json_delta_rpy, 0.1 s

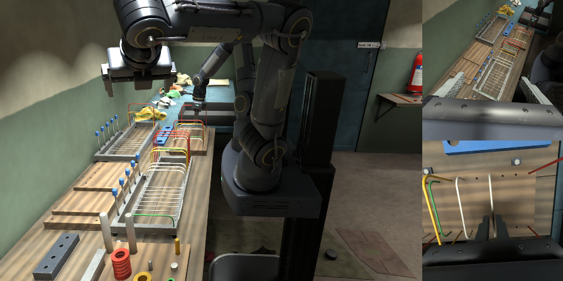R 321 -455 951, 14 1 -99, 0 -100 -1, 13. L 363 349 1308, 28 -71 -64, -93 -37 0, 110. Base. Camera 180 951 1445, 4 -92 -39, -100 -4 0

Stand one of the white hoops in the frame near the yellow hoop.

{"right": {"position": {"x": 0.0, "y": -0.4, "z": -4.5}, "rotation": {"roll": 0.1, "pitch": 0.1, "yaw": 0.0}}, "left": {"position": {"x": 0.2, "y": -0.3, "z": 0.0}}}
